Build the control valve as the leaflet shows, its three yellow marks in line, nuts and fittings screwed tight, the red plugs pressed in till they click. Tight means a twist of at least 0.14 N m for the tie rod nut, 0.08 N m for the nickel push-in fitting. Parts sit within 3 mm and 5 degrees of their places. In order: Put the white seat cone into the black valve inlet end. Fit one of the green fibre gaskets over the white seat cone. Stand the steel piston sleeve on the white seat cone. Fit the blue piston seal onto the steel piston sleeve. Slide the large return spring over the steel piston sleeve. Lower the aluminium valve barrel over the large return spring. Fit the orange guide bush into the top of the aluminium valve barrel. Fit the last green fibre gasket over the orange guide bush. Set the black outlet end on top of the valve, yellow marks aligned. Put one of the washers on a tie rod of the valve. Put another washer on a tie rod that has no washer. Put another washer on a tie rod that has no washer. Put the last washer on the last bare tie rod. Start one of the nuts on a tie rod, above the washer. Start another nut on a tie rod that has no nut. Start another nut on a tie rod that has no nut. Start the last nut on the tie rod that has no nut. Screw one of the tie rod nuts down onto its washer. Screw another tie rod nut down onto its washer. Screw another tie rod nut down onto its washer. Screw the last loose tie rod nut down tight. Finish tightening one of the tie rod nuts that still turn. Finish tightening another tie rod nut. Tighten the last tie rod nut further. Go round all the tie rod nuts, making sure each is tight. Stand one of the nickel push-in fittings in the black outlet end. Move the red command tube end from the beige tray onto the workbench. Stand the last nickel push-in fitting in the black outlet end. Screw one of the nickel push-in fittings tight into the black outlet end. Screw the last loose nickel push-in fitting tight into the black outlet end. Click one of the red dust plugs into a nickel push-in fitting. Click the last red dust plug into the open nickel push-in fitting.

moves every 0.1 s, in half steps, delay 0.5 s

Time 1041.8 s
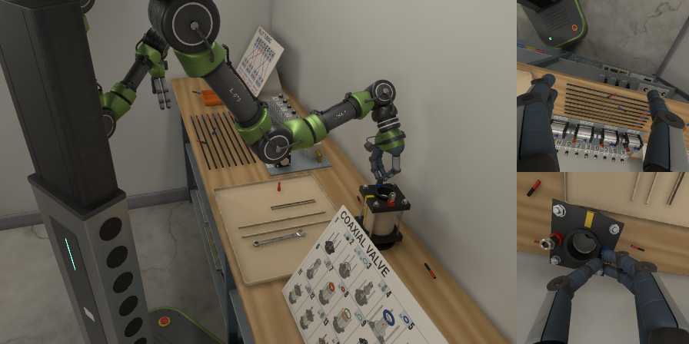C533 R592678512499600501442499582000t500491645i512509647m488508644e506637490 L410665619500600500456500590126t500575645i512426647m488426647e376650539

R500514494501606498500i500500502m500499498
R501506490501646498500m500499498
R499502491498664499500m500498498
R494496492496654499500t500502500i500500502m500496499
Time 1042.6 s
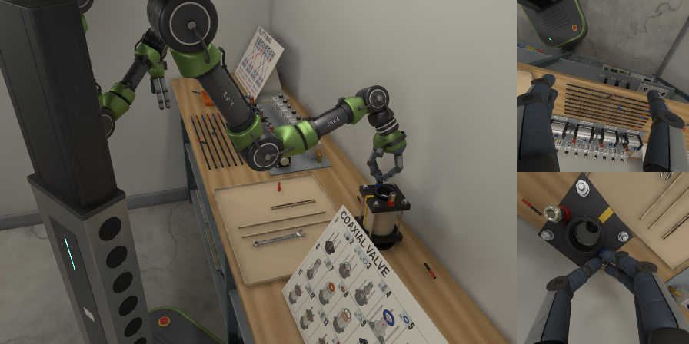C533 R592679513499600502419498559002t500490646i512507646m488510646e500640486 L409665619500600500456500590126t500575645i512426647m488426647e376650539

R502486458501344498500
R496492427501346498500i500497498m500505500
R491498427500382494500m500503500
R488504449
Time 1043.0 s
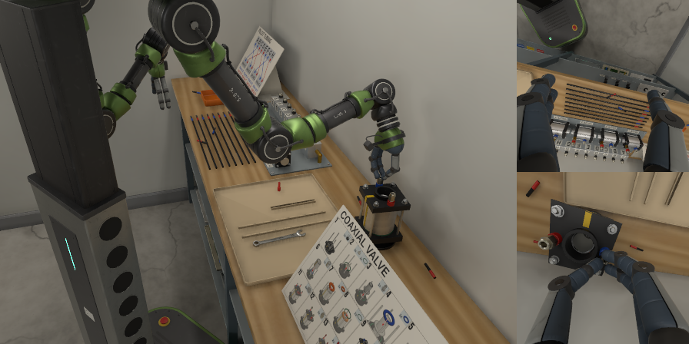C533 R592677513499600501442499582000t500492645i512508648m488507647e506637490 L410665619500600500456500590126t500575645i512426647m488426647e376650539

R489504475499468496500
hold
hold
hold
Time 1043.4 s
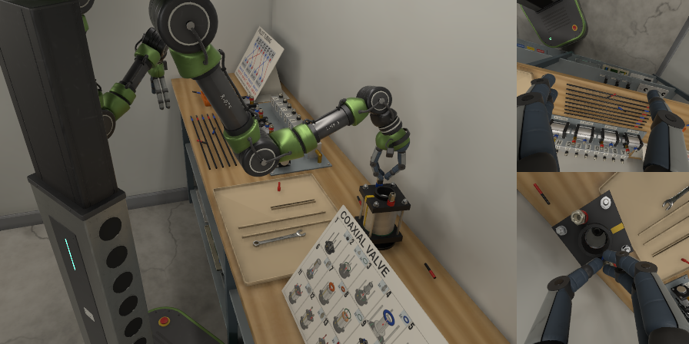C533 R592675507497600500401497515000t500491646i512508647m488507646e498642483 L409665619500600500456500590126t500575645i512426647m488426647e376650539

hold
hold
hold
hold
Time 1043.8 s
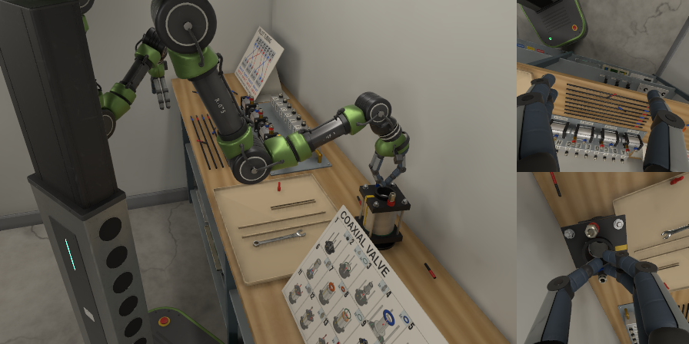C533 R591676502500600500400500494000t500491646i512508647m488508646e494644478 L409665619500600500456500590126t500575645i512426647m488426647e376650539

hold
R504498544
R508498581
R507496583
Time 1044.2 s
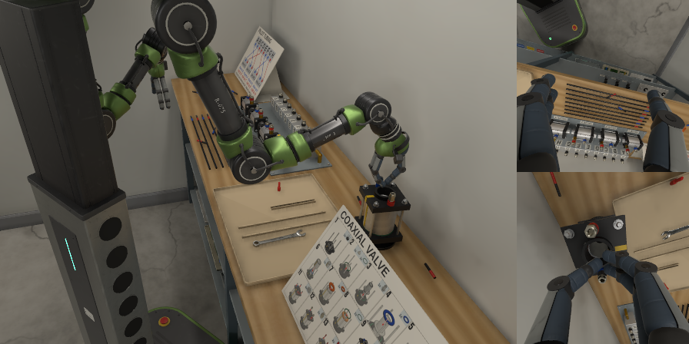C533 R591676502500600500400500494000t500491646i512508647m488508646e493644478 L409665619500600500456500590126t500575645i512426647m488426647e376650539

R505498554
R500500523
R498504506503502499500
R498512499
R499520497502508501500
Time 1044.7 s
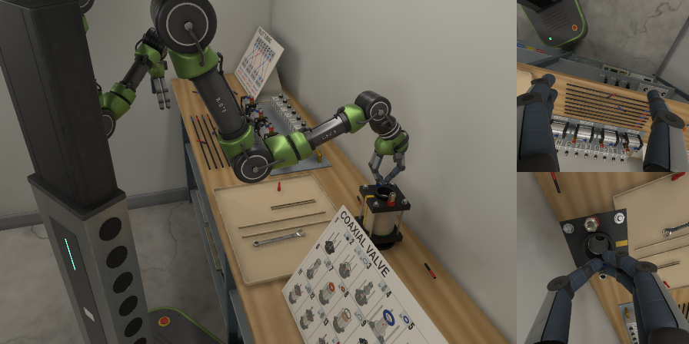C533 R591676507500600500400500494000t500491646i512508647m488508646e495644480 L409665619500600500456500590126t500575645i512426647m488426647e376650539

R501520496500550500500
R506516496500596500500
R504508493498636499500
R503506492498656499500i500501501m500498500
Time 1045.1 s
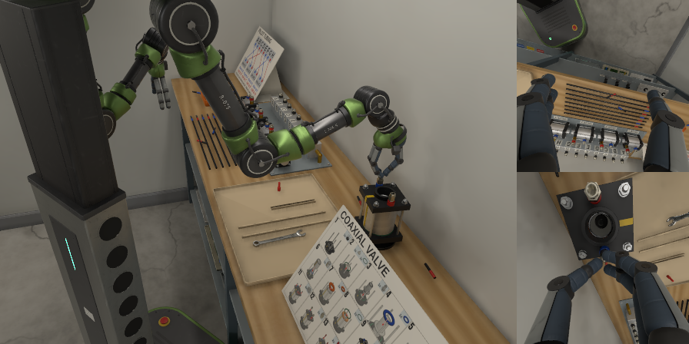C533 R592676514500600500400500494000t500491646i512508647m488508646e497643483 L409665619500600500456500590126t500575645i512426647m488426647e376650539

R498502493499666497500i500503502m500496500
R495498496497652497500i500506503m500493499
R496490499497572497500t500501499i500510504m500490497
R497484501496474499500i500514505m500488496
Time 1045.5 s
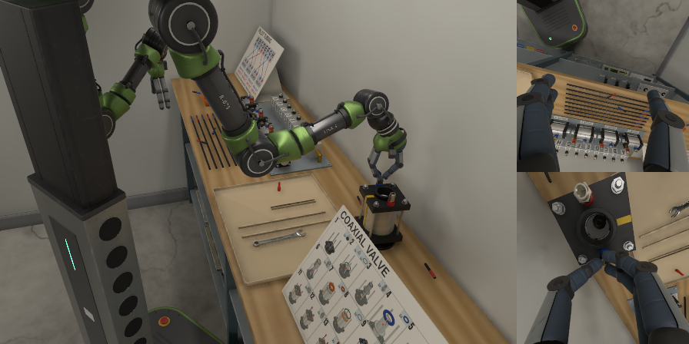C533 R592679513499600501401499513000t500491646i512507646m488509647e497642484 L409665619500600500456500590126t500575645i512426647m488426647e376650539

R504480501498396499500
R508482501500354500500
R508494503501340498500
R501510503501352498500t500499501i500494498m500505501
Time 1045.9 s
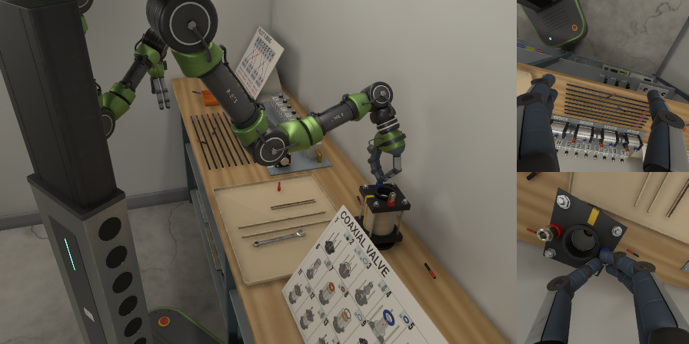C533 R592679513500600502442498582000t500491646i512504645m488511648e505637490 L409665619500600500456500590126t500575645i512426647m488426647e376650539

R497520503501432496500
R494520498501528496500i500492497
R496514494501606498500m500506502
R501508492499646497500i500496498m500508503
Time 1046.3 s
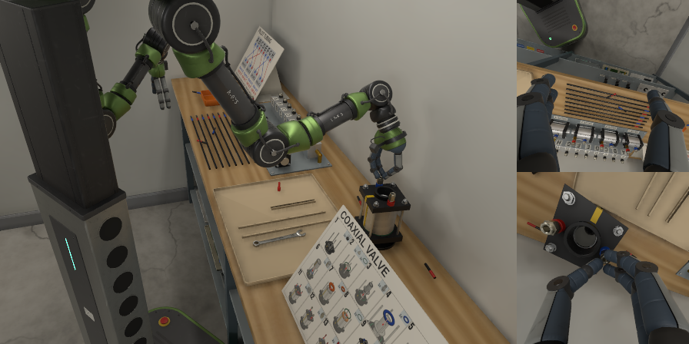C533 R593677513499600501422499563000t500492645i512514649m488503646e502639488 L410665619500600500456500590126t500575645i512426647m488426647e376650539

R499502491498662499500i500496499m500512504
R494498494496652499500t500501500m500513505
R495492496496572499500t500501499m500513505
R497484501498476499500i500499499m500509504
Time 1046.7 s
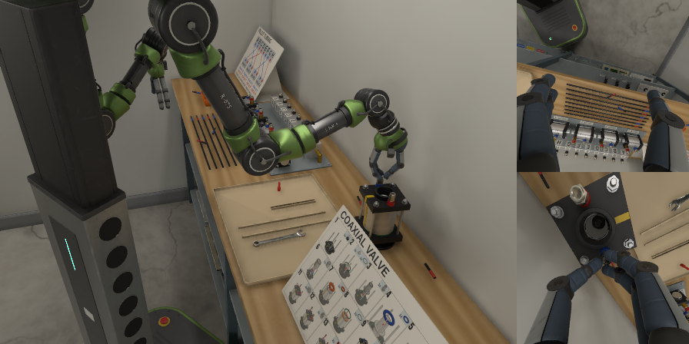C533 R593678514499600501402499518000t500491646i512510647m488505645e498642484 L409665619500600500456500590126t500575645i512426647m488426647e376650539

R504480501500396500500i500502500m500497499
R508480501501356498500i500505501m500491498
R506494502501340496500t500500501i500506501m500491497
R501512503499352496500i500503501m500494498
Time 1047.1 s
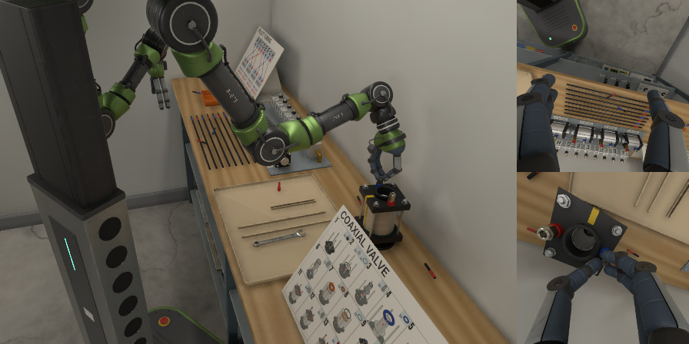C533 R592679513500600502442498581001t500491646i512506646m488510646e505637490 L409665619500600500456500590126t500575645i512426647m488426647e376650539

R497522501499432496500i500499500
R496522499501528496500m500498499
R498512495501606498500m500498499
R501506492500648500500i500497500m500497499
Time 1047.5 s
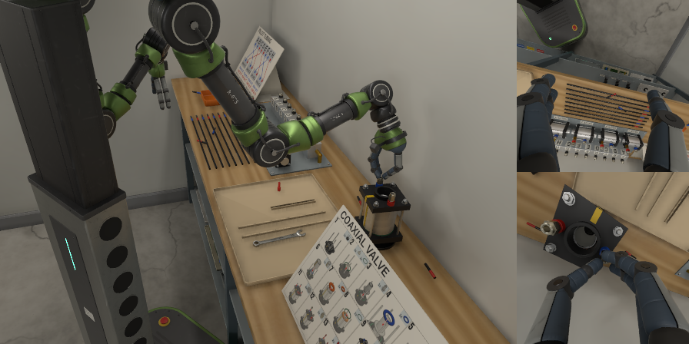C533 R593677513498600501422498562003t500491645i512508646m488515649e503639488 L410665619500600500456500590126t500575645i512426647m488426647e376650539

R498502493498664499500t500500499m500496499
R496498494497654497500i500501502m500494499
R496486499497572497500t500500498i500505503m500492498
R497474501497484497500t500501498i500509504m500491498
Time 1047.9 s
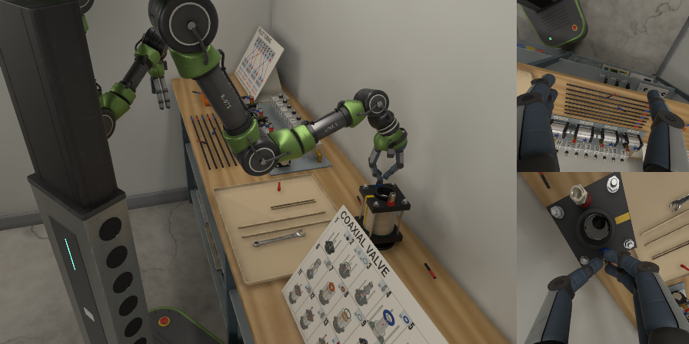C533 R593679513499600500402499517001t500491646i512509647m488509647e498642484 L409665619500600500456500590126t500575645i512426647m488426647e376650539

R499472502498446499500t500501500i500514505m500491497
R500476500499454497500
hold
R496496499500492500500t500500501i500494497m500506501
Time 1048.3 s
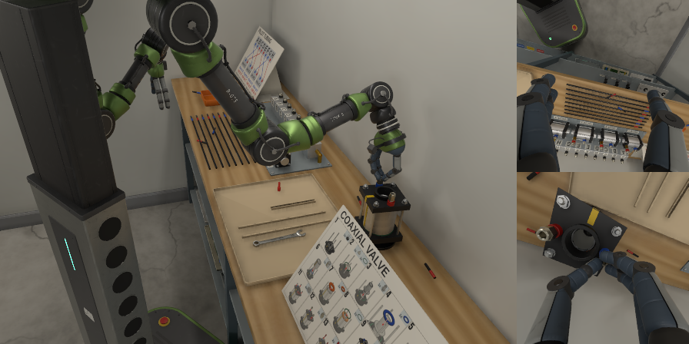C533 R592679513499600502442498581000t500490645i512504645m488509647e505637490 L409665619500600500456500590126t500575645i512426647m488426647e376650539

hold
hold
hold
hold
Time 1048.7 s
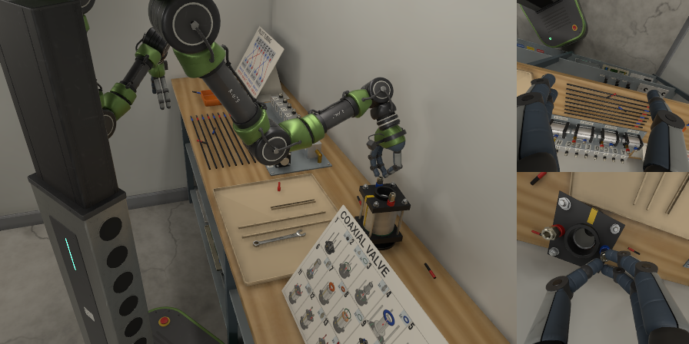C533 R592676513500600500435500576000t500491645i512514650m488502645e504638490 L410665619500600500456500590126t500575645i512426647m488426647e376650539

hold
hold
hold
hold
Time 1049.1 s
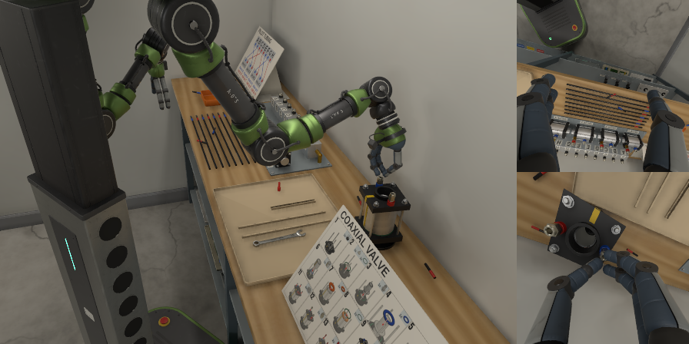C533 R592675513500600500433500574000t500491646i512510647m488507646e504638489 L409665619500600500456500590126t500575645i512426647m488426647e376650539

hold
hold
hold
hold
R497492490500494500500
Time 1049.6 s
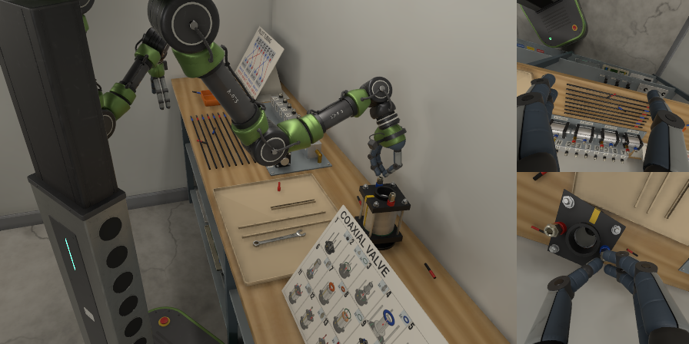C533 R592675513500600500433500574000t500491646i512508647m488508646e504638489 L409665619500600500456500590126t500575645i512426647m488426647e376650539

R498488476500486500500
R498480451500468500500
R499474423500452500500
R499476398500436500500
R498484383501426498500
R497500379501424498500
R497514385501426498500
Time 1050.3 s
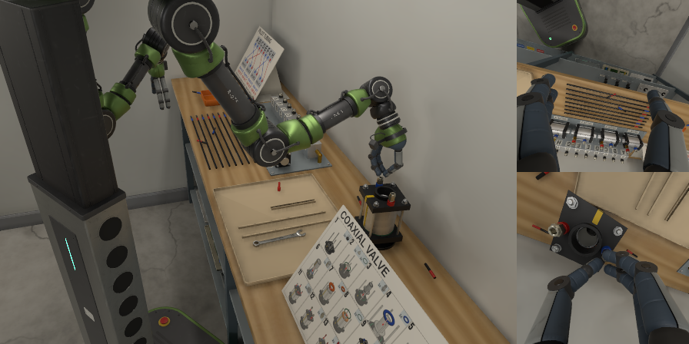C533 R592674511500600500430500571000t500491646i512508647m488508646e503638489 L409665619500600500456500590126t500575645i512426647m488426647e376650539

R498520406499440497500
R499520430499456497500
R500512458499474497500
hold
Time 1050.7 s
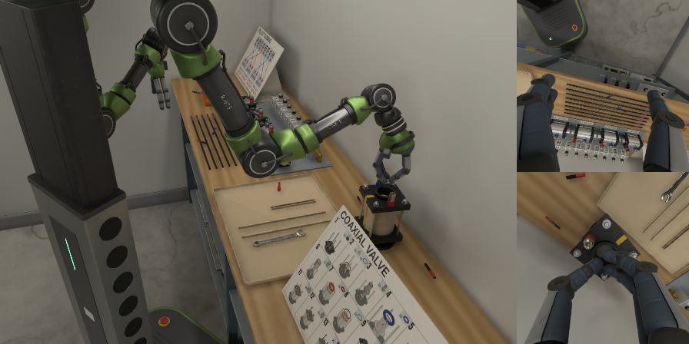C533 R592672499499600500413499549000t500491646i512508647m488508646e499642481 L409665619500600500456500590126t500575645i512426647m488426647e376650539

R498502493500494500500
hold
hold
hold
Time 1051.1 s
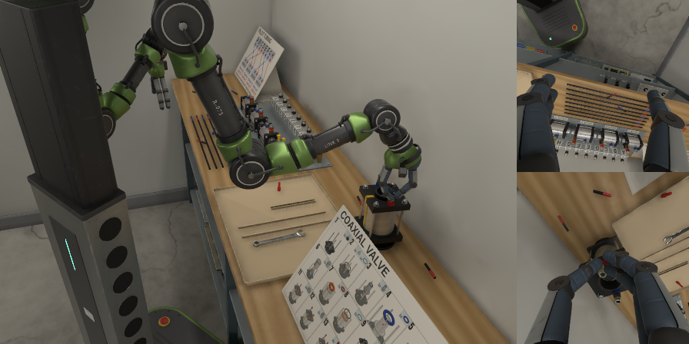C533 R592674483500600500401500515000t500491646i512508647m488508646e494645474 L409665619500600500456500590126t500575645i512426647m488426647e376650539

hold
hold
hold
hold
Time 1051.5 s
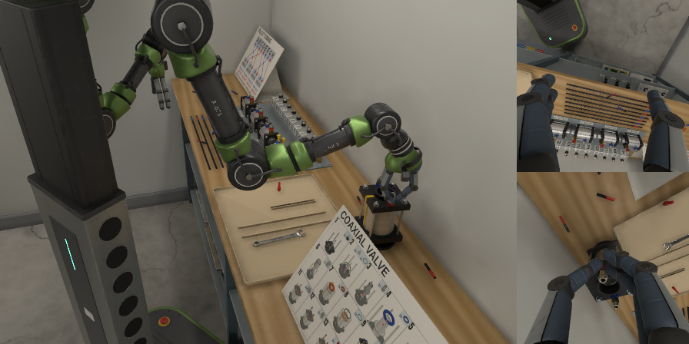C533 R592675481500600500401500511000t500491646i512508647m488508646e493645473 L409665619500600500456500590126t500575645i512426647m488426647e376650539

hold
R509496541
R518496576
R520496579
hold
R505500523
R498506506
R498512499
R497520497500508500500
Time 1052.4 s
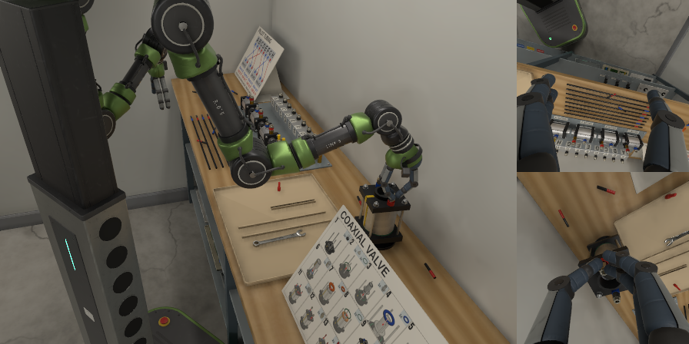C533 R594675487500600500401500511000t500491646i512508647m488508646e494644474 L409665619500600500456500590126t500575645i512426647m488426647e376650539

R501520496500550500500
R504516495500598500500
R503512491500638500500m500500501
R501504490498658499500t500499500m500498502
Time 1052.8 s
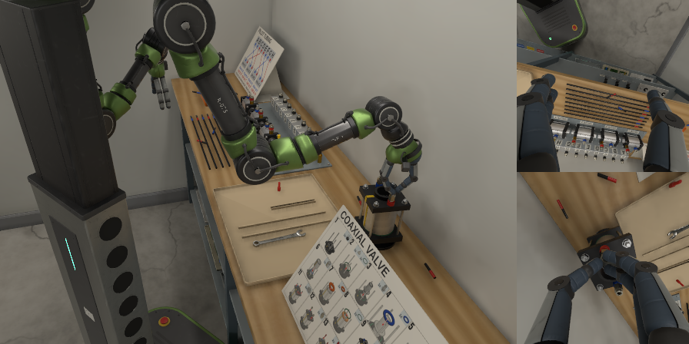C533 R596676492500600500401500511000t500491646i512508647m488508646e497643476 L409665619500600500456500590126t500575645i512426647m488426647e376650539

R496502492498666499500m500497501
R493496496496652499500m500495500
R494490498496570499500t500500499i500499500m500495499
R498484499496474499500t500501499m500495498
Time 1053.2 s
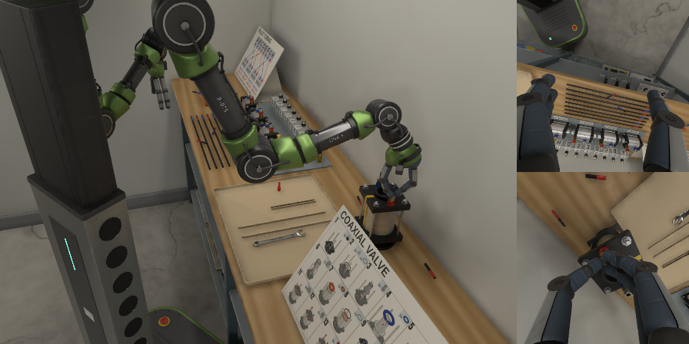C533 R596678491499600501407499538000t500491646i512508647m488509646e498643477 L409665619500600500456500590126t500575645i512426647m488426647e376650539

R503482499498396499500m500495496
R508482496500354500500
R507494498499340497500t500500501m500504500
R503510503499352497500m500505502
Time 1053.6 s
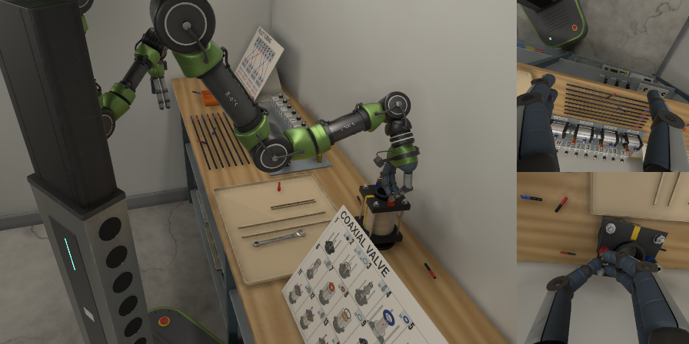C533 R595678491500600502465498594001t500490646i512508647m488508648e506638482 L409665619500600500456500590126t500575645i512426647m488426647e376650539

R499520504499432496500
R496520501499528496500i500501500
R495518496501606498500m500502502
R500512494500646500500m500504503
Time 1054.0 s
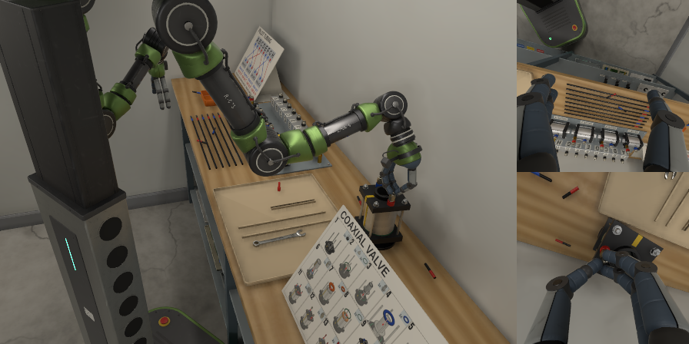C533 R596676491498600501426498567000t500491645i512508647m488503644e503640481 L409665619500600500456500590126t500575645i512426647m488426647e376650539

R500508494500664500500m500505504
R498504495498652499500
R497496497496572499500m500506505
R499490497496476499500m500507505
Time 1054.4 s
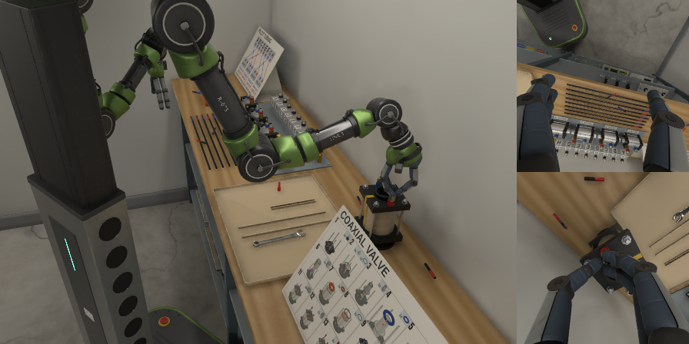C533 R595677491500600500408500540000t500491646i512508647m488506645e498642478 L409665619500600500456500590126t500575645i512426647m488426647e376650539

R505488498498398499500m500508505
R507488498498358499500m500505502
R504496499499342497500i500498499m500499498
R501510503499352497500m500496497
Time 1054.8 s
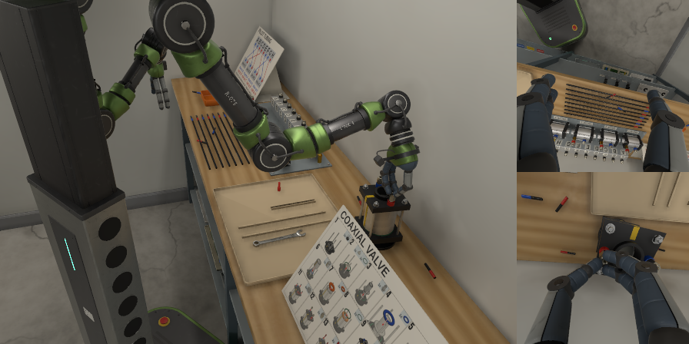C533 R595677491500600502464498593000t500491646i512508647m488506645e506638482 L409665619500600500456500590126t500575645i512426647m488426647e376650539

R497520503499432496500i500499500
R494520500499528497500m500497498
R496514494501606498500m500495498
R501506492500646500500i500502501m500493497
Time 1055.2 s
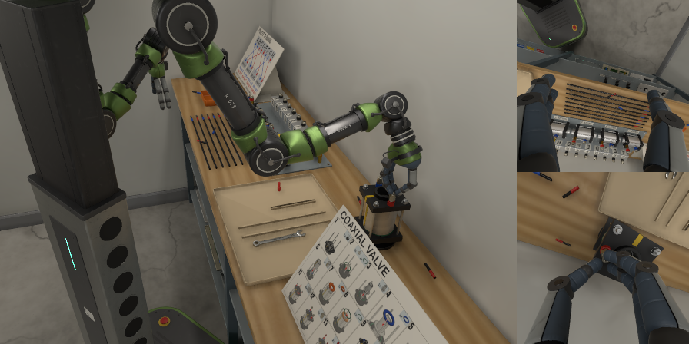C533 R596676491499600501426498567003t500491646i512509647m488513650e503640481 L410665619500600500456500590126t500575645i512426647m488426647e376650539

R499502491498662499500i500506503m500493497
R496498494496652499500t500501499i500509504m500492497
R495490496497572497500i500512505m500491498
R498484499499478497500t500502498i500514505m500490497
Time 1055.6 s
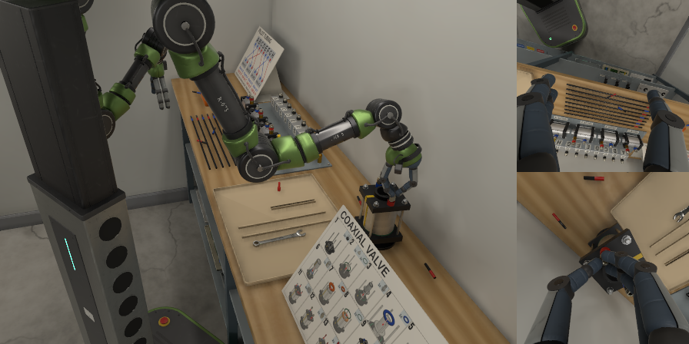C533 R595678491499600500408499540000t500491646i512506645m488510647e498643478 L409665619500600500456500590126t500575645i512426647m488426647e376650539

R503482499498398499500
R505484498500358500500t500499501i500495498m500503501
R504496499498342499500t500499501i500491496m500506502
R501510503499352497500i500491497
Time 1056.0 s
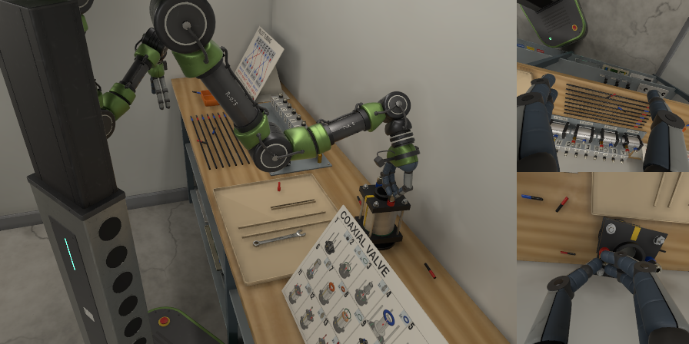C533 R595678491499600501463499593000t500491646i512506646m488509647e506638482 L409665619500600500456500590126t500575645i512426647m488426647e376650539

R497520503499432496500
R496522501499528496500i500499500
R496518494501606498500m500502501
R501512492500646500500m500504503
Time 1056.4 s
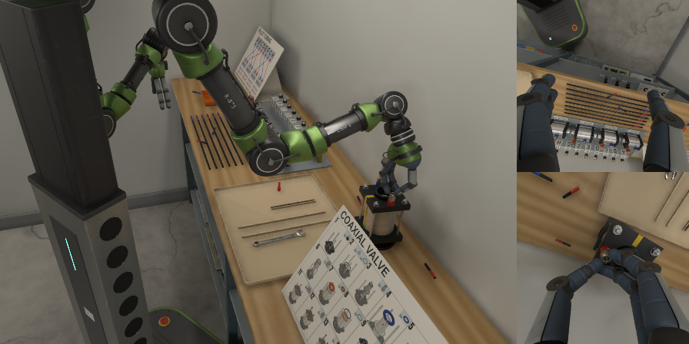C533 R596676491498600501426498567000t500491645i512514649m488504646e503640481 L410665619500600500456500590126t500575645i512426647m488426647e376650539

R501508492500664500500m500508505
R496504492498654499500
R497496497496574499500m500509505
R498492499496476499500m500509505
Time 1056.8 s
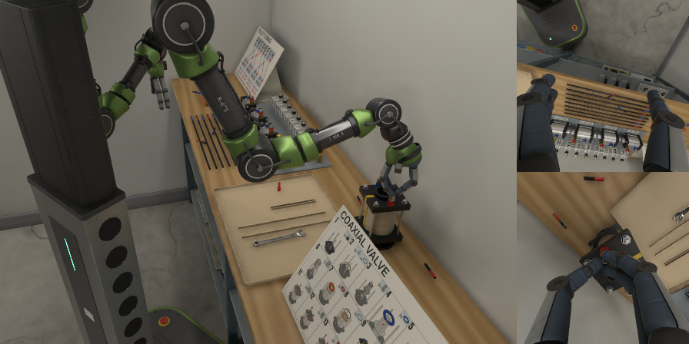C533 R595677491500600500408500540000t500491645i512508647m488505645e498642478 L409665619500600500456500590126t500575645i512426647m488426647e376650539

R503480499498396499500m500503501
R507480498498356499500m500498498
R504494499499342497500i500498498m500495497
R501512503499352497500m500495498
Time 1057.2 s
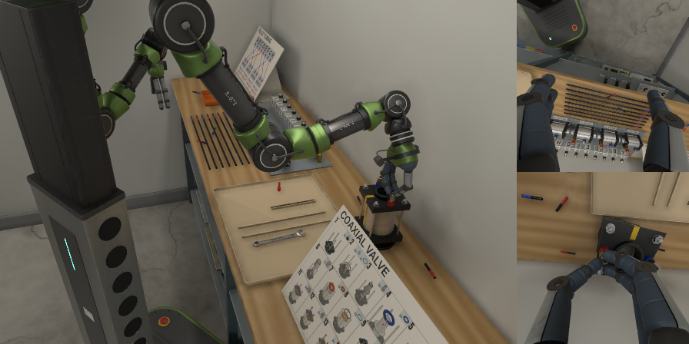C533 R595677491500600502464498593000t500491645i512508647m488508647e506638482 L409666619500600500456500590126t500575645i512426647m488426647e376650539

R497522503499432496500i500499500
R496520499499528497500
R498514495501606498500i500501501m500497499
R501506492500646500500i500503502m500496498
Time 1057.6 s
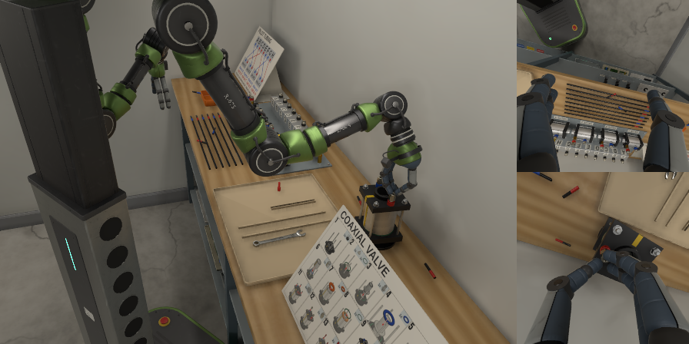C533 R596676491499600501426498567002t500491645i512509647m488512648e503640481 L409665619500600500456500590126t500575645i512426647m488426647e376650539

R499502491498664499500i500507503m500495498
R496498494496654499500i500510504m500494498
R495492496496572499500i500513505m500493498
R498484499499476497500i500515505m500491497
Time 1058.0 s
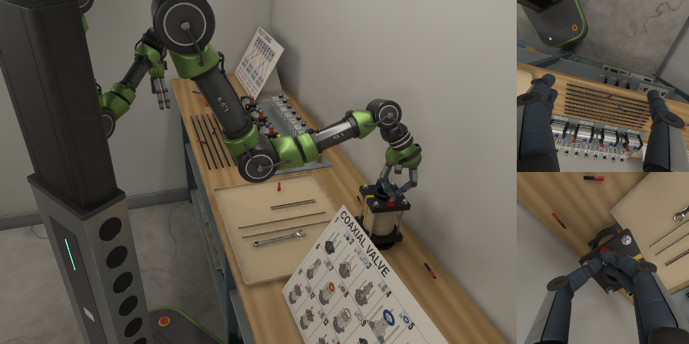C533 R596678491499600500408499540000t500491645i512506646m488509647e498643478 L409665619500600500456500590126t500575645i512426647m488426647e376650539

R503482499498396499500i500514505
R505484498500356500500i500495498m500502501
R504496499499342497500
R501510503499352496500
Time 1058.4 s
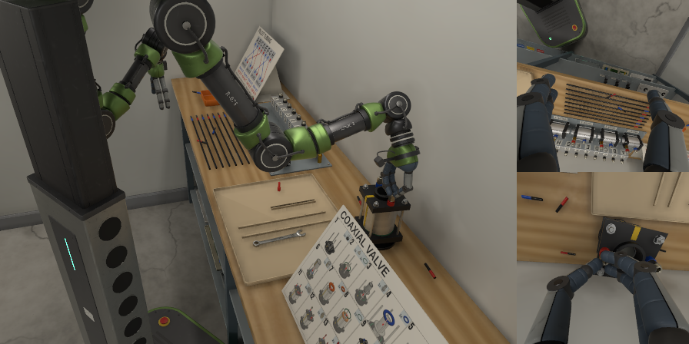C533 R595678491499600501456498590000t500491645i512506646m488509647e507638482 L409665619500600500456500590126t500575645i512426647m488426647e376650539

R497520503499434496500
R494522500499528496500
R496518494501606498500m500503501
R501512490500646500500m500505502
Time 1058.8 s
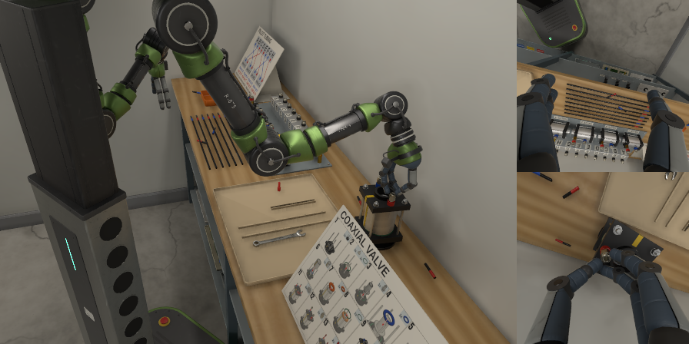C533 R596676491498600501433498574002t500491645i512518650m488503645e503640481 L410665619500600500456500590126t500575645i512426647m488426647e376650539

R499508491500664500500m500510505
R496504494497654501500m500510505
R497496497496574499500
R501486496496476501500m500508504
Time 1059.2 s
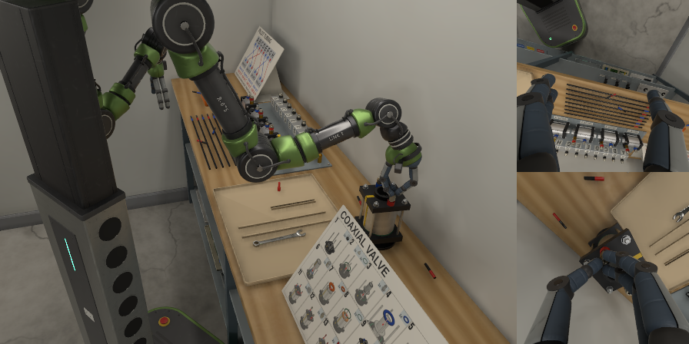C533 R595677491500600500408500540000t500491645i512508647m488505645e498642478 L409665619500600500456500590126t500575645i512426647m488426647e376650539

R503482499498396499500m500499501
R499486502498364499500m500495498
R497490503499392497500i500496498
R496496501499434497500i500498499m500496498
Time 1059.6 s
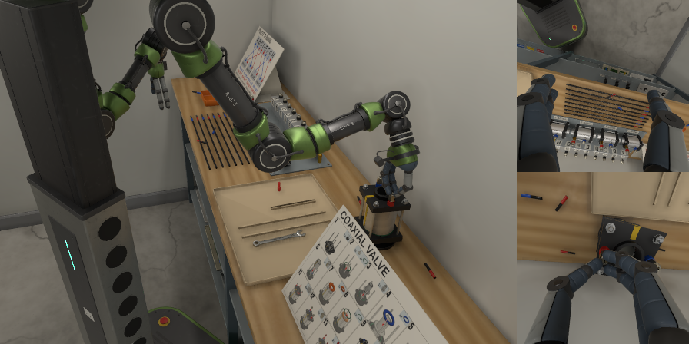C533 R595678491500600502464498593002t500491645i512508647m488511647e506638482 L409666619500600500456500590126t500575645i512426647m488426647e376650539

Rm500498499
R498500499i500501500
hold
hold
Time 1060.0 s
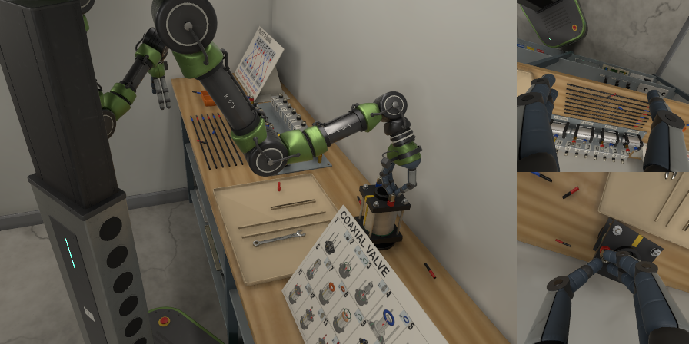C533 R596676491499600501434499575003t500491645i512509647m488513649e503640481 L410665619500600500456500590126t500575645i512426647m488426647e376650539

R498506499500450500500
R500512500501418498500
R500518500501458498500
R499518497501538498500
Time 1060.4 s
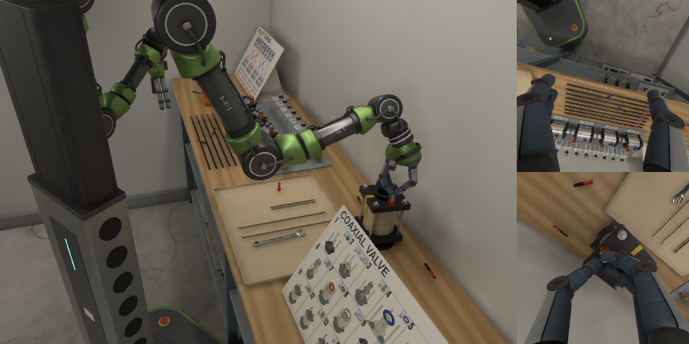C533 R595676491500600500415500553000t500491645i512507646m488509647e500642479 L409665619500600500456500590126t500575645i512426647m488426647e376650539

R500510494501610498500m500499500
R501506490500646500500i500500501
R499500491498662499500i500501502
R494496494496652499500i500502503m500498501
